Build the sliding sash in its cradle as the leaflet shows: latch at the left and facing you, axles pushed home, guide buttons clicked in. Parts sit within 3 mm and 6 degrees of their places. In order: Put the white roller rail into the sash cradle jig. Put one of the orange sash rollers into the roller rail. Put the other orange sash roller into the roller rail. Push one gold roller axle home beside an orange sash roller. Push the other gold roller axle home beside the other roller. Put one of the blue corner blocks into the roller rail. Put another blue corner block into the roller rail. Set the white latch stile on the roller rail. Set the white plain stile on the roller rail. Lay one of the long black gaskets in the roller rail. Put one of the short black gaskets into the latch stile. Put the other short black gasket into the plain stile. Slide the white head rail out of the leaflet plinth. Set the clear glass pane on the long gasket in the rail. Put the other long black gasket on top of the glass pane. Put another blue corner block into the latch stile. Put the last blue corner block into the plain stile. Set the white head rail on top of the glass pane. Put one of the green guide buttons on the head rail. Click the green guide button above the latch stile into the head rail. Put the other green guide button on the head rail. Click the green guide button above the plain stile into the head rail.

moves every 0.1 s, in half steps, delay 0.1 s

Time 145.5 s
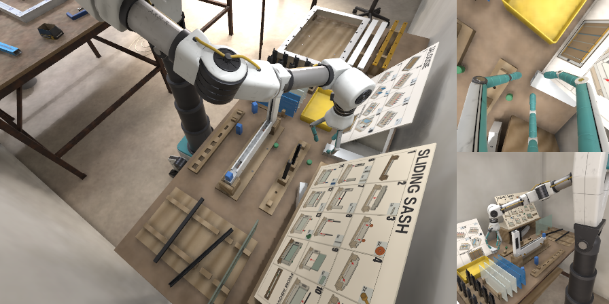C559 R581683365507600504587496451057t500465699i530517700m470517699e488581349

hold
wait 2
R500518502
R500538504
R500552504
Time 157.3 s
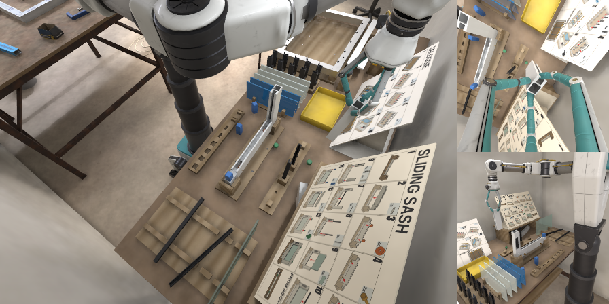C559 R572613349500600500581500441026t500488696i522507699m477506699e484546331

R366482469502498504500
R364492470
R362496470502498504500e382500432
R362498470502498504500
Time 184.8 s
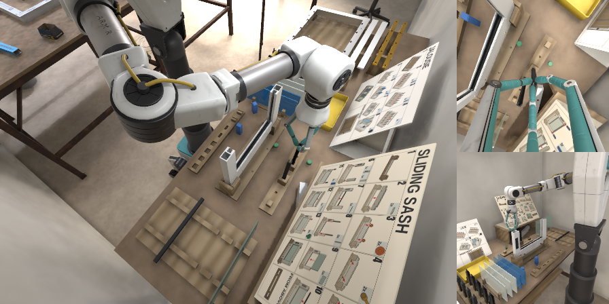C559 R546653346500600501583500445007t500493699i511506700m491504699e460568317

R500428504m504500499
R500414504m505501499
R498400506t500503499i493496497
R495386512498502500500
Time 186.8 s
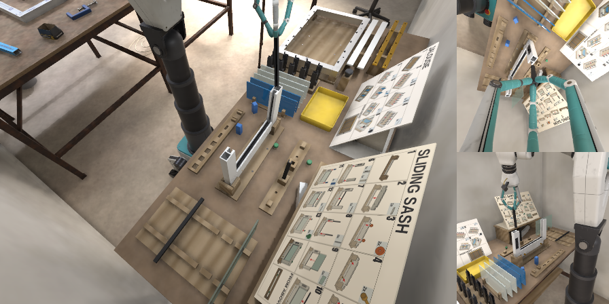C559 R526595406509589455582468453008t500492700i511506700m491505699e491505353

hold
hold
hold
hold
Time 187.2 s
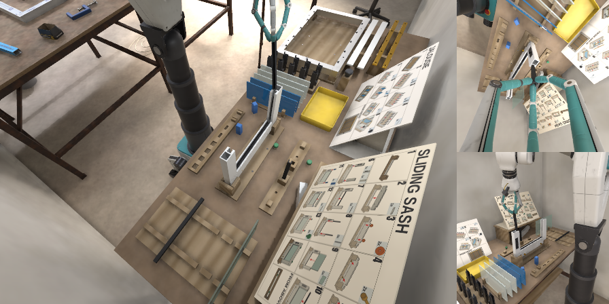C559 R525599406509589455582468452008t500492700i511506700m491505699e493506356

hold
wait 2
R500498500500510496500
R500498496501518490500
R500498494501524488500
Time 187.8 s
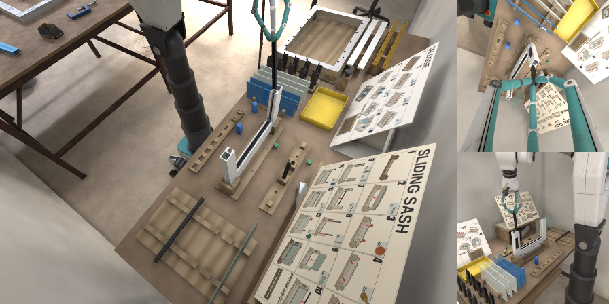C559 R525599406509589455580467450008t500492700i511506700m491505699e493506356

R500498494501524488500
R500498496502518492500
hold
R500498502500502498500
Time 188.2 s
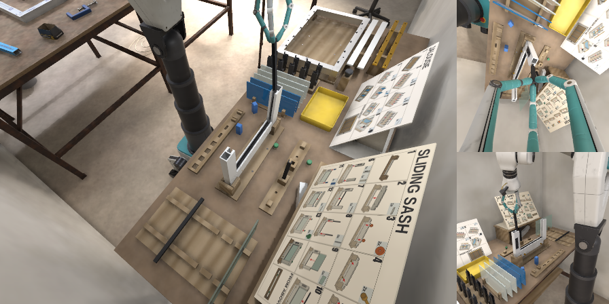C559 R526599405508589455571463440008t500492700i511506700m491505699e492505355

hold
hold
R498498504
hold
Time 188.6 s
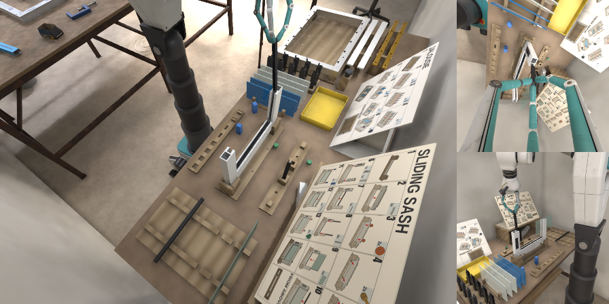C559 R526599405509589455571463440008t500492700i511506700m491505699e492505355

hold
Ri491497497
hold
hold
R500500502
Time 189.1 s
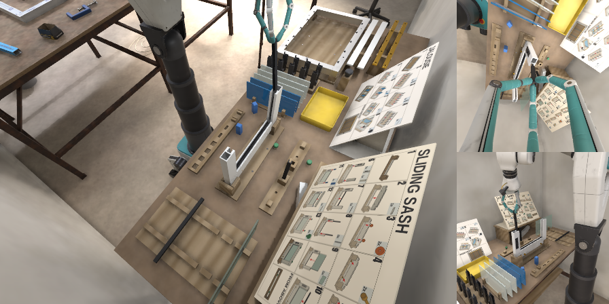C559 R526599405509589455571463440008t500493700i511506700m491505699e492505355

R500502502500502498500
R500504502
R500504502
R498504504
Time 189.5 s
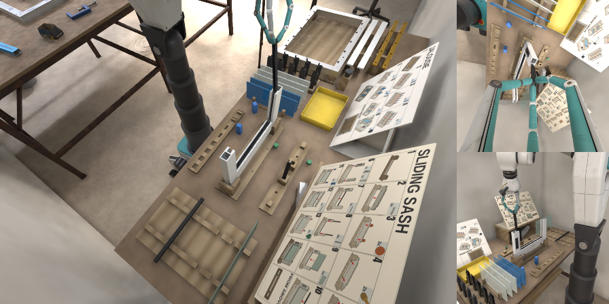C559 R526599404509589455570462439008t500493700i511506700m491505699e492505355

R498504504
R498504506
R498502508
R499500510
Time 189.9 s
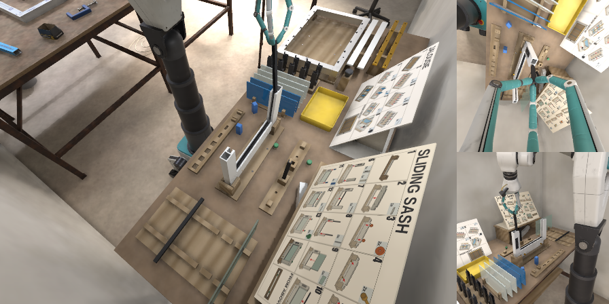C559 R526600405509589455570462439008t500493700i511506700m491505699e492506355

R497498510
R497498510
R498498508502500502500
R502494492510500503500
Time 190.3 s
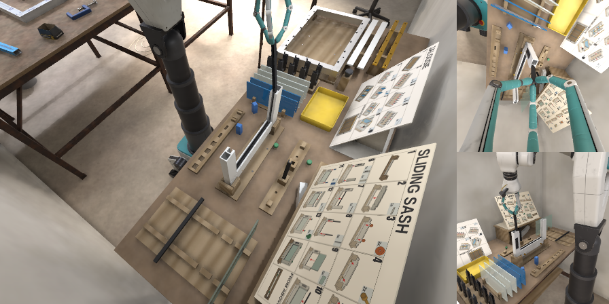C559 R525600406509589455570462439008t500493700i511506700m491505699e493506356

R505490474520500505500
R508486456528500504500
R507486450532500504500
R507490452530500504500
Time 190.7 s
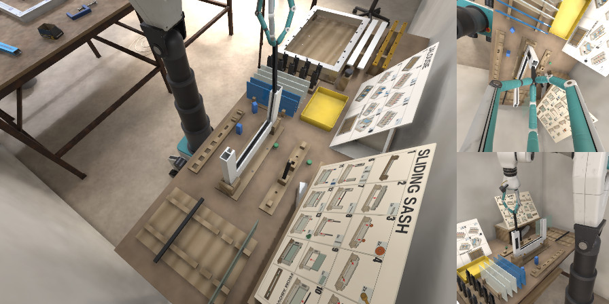C559 R526599402507594466571472435008t500493700i511506700m491505699e488508347

R506494458526500505500
R507496476518500503500i493496497
R503498490
hold
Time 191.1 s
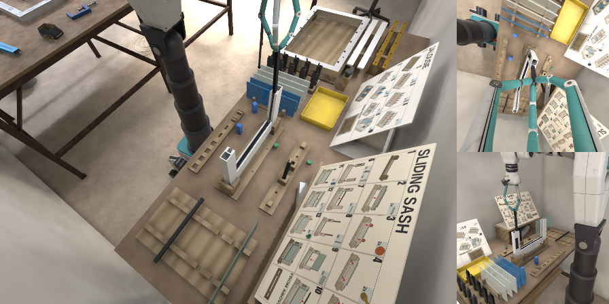C559 R527599395505598481571483432008t500493700i511506699m491505699e478512333

Ri491496497
hold
hold
hold
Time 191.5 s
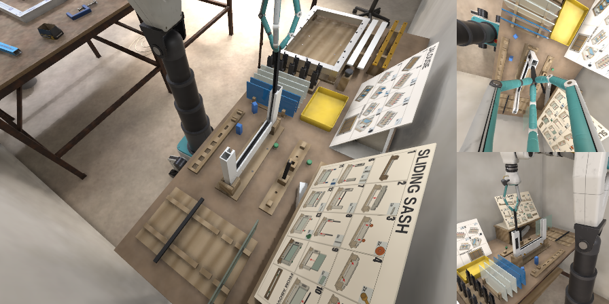C559 R527599395504598481571484432008t500493700i511506699m491505699e478513332

hold
hold
R498498504
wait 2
R498500502502496500500
R498502498504494502500
R501508486512494503500
R504514472518498503500
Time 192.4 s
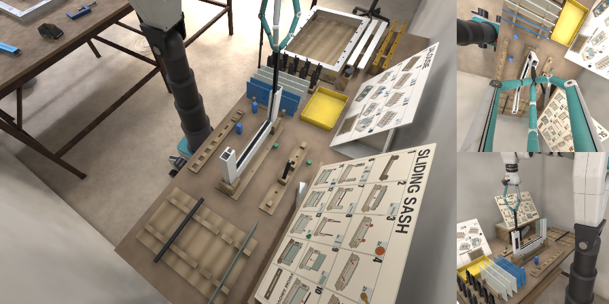C559 R527599395505598482573484433008t500493700i511506699m491505699e477513331

R506522468520500503500
R504532472518500503500
R501548484
R502568494506500502500
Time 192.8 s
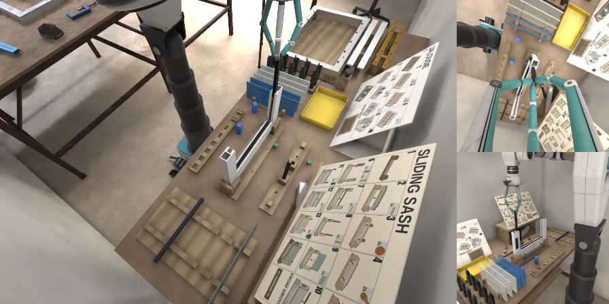C559 R528603391503600493573493432008t500493700i511506699m491505699e471519324

R500584500e503550490
R500594504e508556494
R500598502e508554496
R500594502
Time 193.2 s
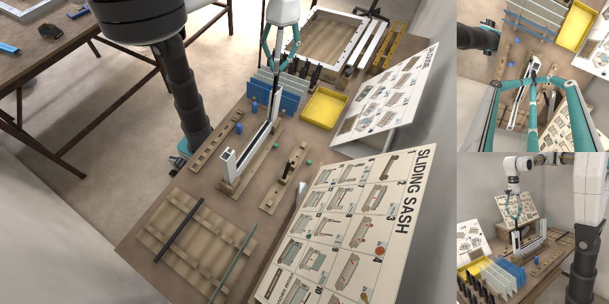C559 R528616390501600496573496432008t500493700i511506699m491505699e472528322

R500578502
R498558504
R498532504
R498514504502500498500
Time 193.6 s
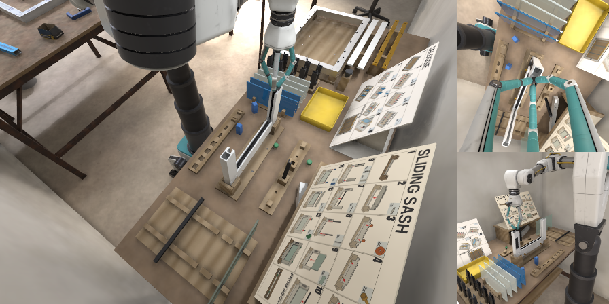C559 R528631390501600496574496432008t500493700i511506699m491505699e474536322

hold
hold
R498498502
Rt500501499i494497498m504500499
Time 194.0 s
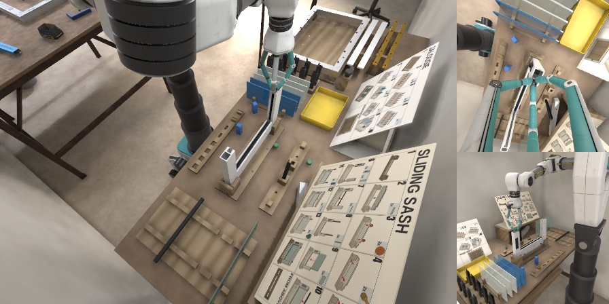C559 R528633390502600497573496432008t500493700i511506699m491505699e473538322

Rt500501500i498499500m501500500
Rt500499500i501500500m499500500
Rt500499500i501501500m499501500
Rt500498500i501501500m498501500
Rt500497500i502501500m498502500
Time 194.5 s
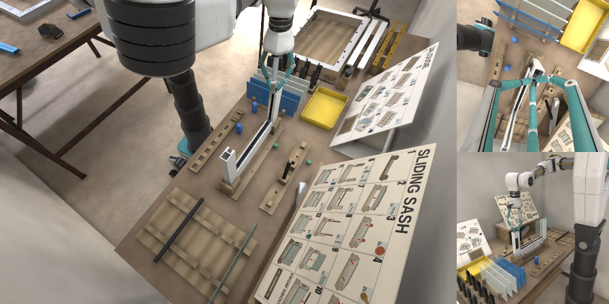C559 R528633390502600497573496432011t500492699i513507700m490506700e473538322

Rt500492500i505503500m495503500
Rt500491500m495503500
Rt500494500i502501500
Ri499500500
